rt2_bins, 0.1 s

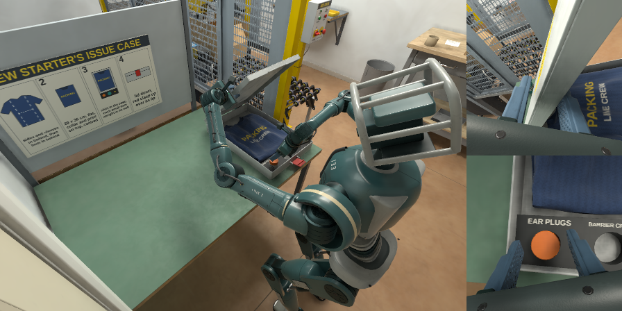R 421 -81 102, 46 12 -88, 26 -97 1, 55. L 661 -33 348, 31 -89 -33, -78 -5 -62, 33. Base. Camera -33 642 907, 51 -50 -70, -68 -73 2

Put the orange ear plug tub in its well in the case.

0 127 122 134 128 128 128 126 128 128 128 128 128 128 179 128 128 128
